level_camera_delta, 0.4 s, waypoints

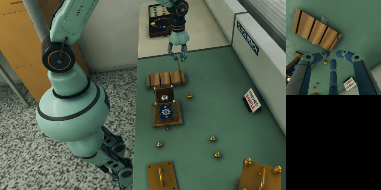R 84 610 922, -1 100 -2, 100 1 0, 21, tips 0 -19 147, 15 9 146, -16 9 146. Base. Camera 755, -11 66 74, 99 17 0

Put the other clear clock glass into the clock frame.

R500502500500500500501t500500500i500500500m500500500 B500500500
